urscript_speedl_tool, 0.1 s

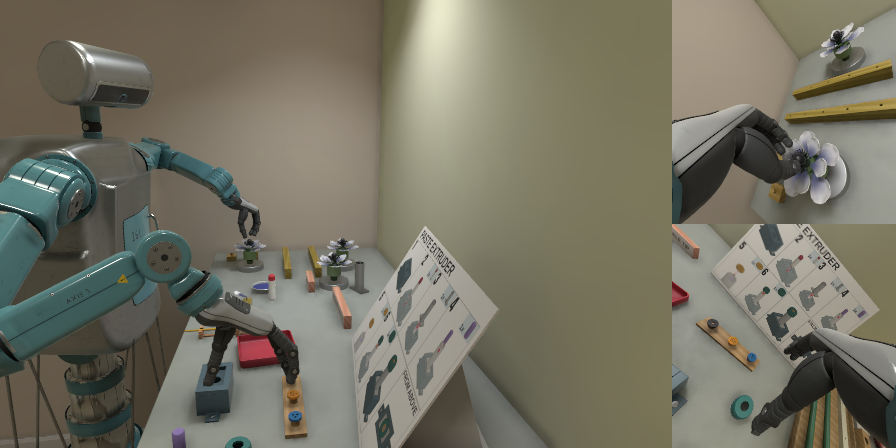R -126 364 574, 0 100 0, 99 0 17, 96, tips 15 -12 123, 21 106 124, 4 106 125. L -298 368 1443, -1 100 5, -58 3 -81, 21, tips 15 -28 124, 21 -65 125, 4 -64 125. Base. Camera 1356, 0 22 97, 100 -1 0

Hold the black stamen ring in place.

speedl(in_tool([0.000, 0.000, 0.000, 0.00, 0.00, 0.00]), a=5) # right
rq_move(0) # right
set_thumb([0.000, 0.000, 0.000]) # right
set_index([0.000, 0.000, 0.000]) # right
set_middle([0.000, 0.000, 0.000]) # right
speedl(in_tool([-0.006, -0.004, -0.121, 0.00, 0.00, 0.00]), a=5) # left
rq_move(200) # left
set_thumb([0.000, 0.000, 0.000]) # left
set_index([0.000, 0.000, 0.000]) # left
set_middle([0.000, 0.000, 0.000]) # left
set_base([0.000, 0.000, 0.00])
